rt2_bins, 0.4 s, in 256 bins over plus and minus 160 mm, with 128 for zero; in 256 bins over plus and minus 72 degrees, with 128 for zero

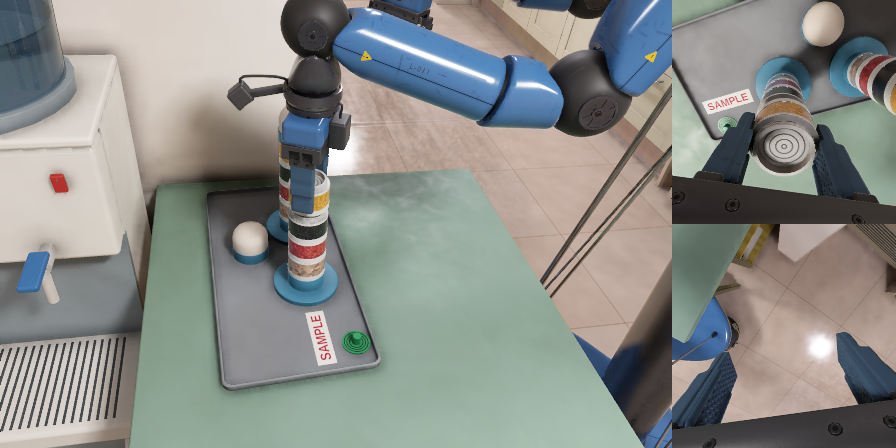R 535 -104 193, 7 5 -100, 97 -24 6, 94. L 512 358 178, 0 0 -100, 12 -99 0, 54. Base. Camera 285 931 625, 24 -74 -63, -93 -35 6

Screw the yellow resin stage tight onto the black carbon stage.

0 128 128 128 128 128 128 0 128 129 126 128 128 128 136 128 128 128
